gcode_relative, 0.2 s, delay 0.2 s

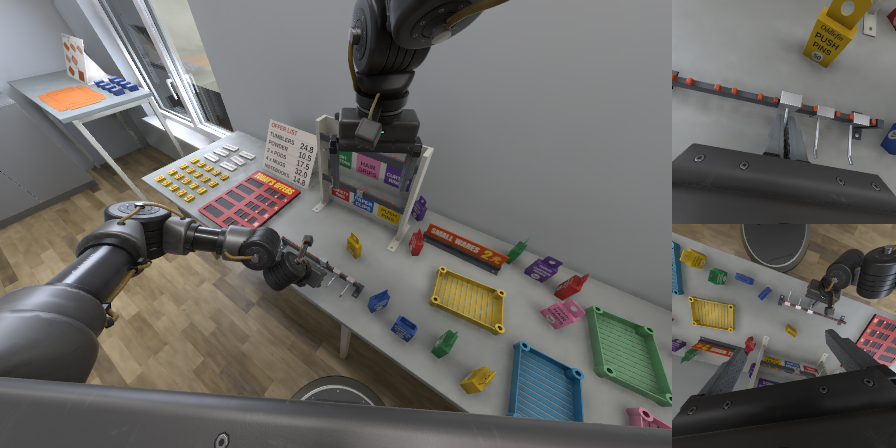R 456 -36 433, 0 0 -100, 0 100 0, 110. L 487 82 45, 49 -30 -82, -52 -85 0, 4. Base. Camera 128 5 691, 65 4 -76, 6 -100 0

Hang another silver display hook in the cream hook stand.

T2 G91 G1 X20.5 Y-5.7 Z31.4 A-0.2 B0.4 C-1.1 S0.0
